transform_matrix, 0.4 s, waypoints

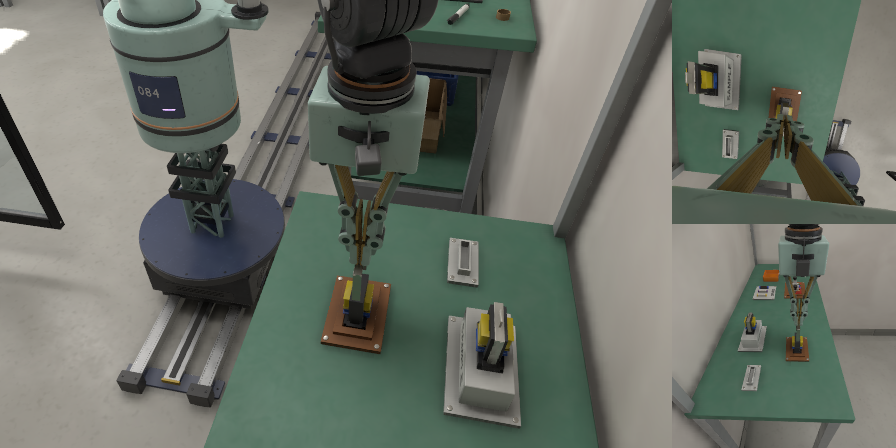R 704 595 156, 0 0 -100, -1 -100 0, 1. Camera 1191 649 676, -70 -13 -70, -19 98 1
matrix: 1.000 -0.007 -0.001 0.704 -0.007 -1.000 0.001 0.595 -0.001 -0.001 -1.000 0.156; gripper: 0.001

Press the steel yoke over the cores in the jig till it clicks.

matrix: 1.000 -0.007 0.000 0.704 -0.007 -1.000 0.004 0.595 0.000 -0.004 -1.000 0.138; gripper: 0.000
